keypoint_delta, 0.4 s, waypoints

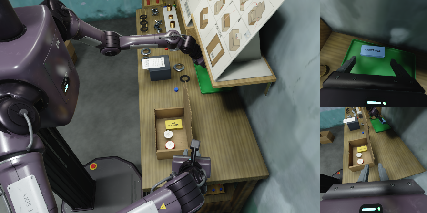R 50 738 396, 9 63 77, 99 0 -12, 27. L 202 862 972, 61 78 15, 24 0 -97, 103. Base. Camera 916, -6 77 63, 100 8 0

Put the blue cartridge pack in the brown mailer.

R500500500 L547533512 B500500500
